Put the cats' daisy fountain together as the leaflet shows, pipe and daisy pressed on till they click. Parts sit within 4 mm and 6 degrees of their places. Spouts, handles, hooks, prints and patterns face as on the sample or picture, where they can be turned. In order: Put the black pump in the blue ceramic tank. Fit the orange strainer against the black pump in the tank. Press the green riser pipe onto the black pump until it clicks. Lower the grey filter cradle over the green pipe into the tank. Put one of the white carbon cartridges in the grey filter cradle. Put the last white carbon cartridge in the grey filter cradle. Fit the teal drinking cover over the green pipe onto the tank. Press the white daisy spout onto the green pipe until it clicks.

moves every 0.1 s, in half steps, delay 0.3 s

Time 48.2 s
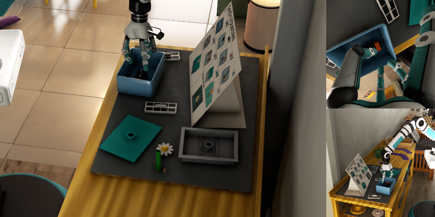C541 R481798656493597478400494502040t500472647i612464630m516523646r484523647l392464633e416674627

Rt500492503i497501503m505507503r494507503l499499499
Rt500472506i488504510m517523506r483523506l507502505
Rt500455503i479507515m529539503r471539503l517505511
Rt500451497i477507514m530542497r470542497l519507511
Rt500466494i483505509m521529494r479529494l513504506
Rt500482495r489515495l505502501
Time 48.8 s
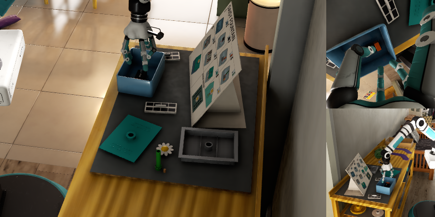C541 R481798656494597478400494502060t500461651i609465632m522531650r478531650l395466636e416674627

hold
Rl498499497
hold
R500498496t500505500i498501500m499499500r501499500l500500499
R501498482502504500500t500509500i495502500m497496500r503496500l504501500
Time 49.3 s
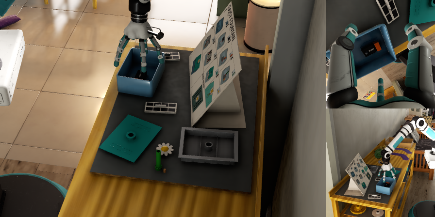C541 R481798656494597478400494502158t500410647i586472646m552572647r448572647l417473649e416674627

R505498464502506498500t500511500i492503500m495493500r505493500l507503500
R510496440504510496500t500510500i491503500m494492500r506492500l509503500
R515494417504516496500t500508500i490503500m494492500r506492500l510503500
R518494403504520494500t500506500i490503500m494492500r506492500l510503500
R518496397506522494500t500504499i490503499m494492499r506492499l510503499
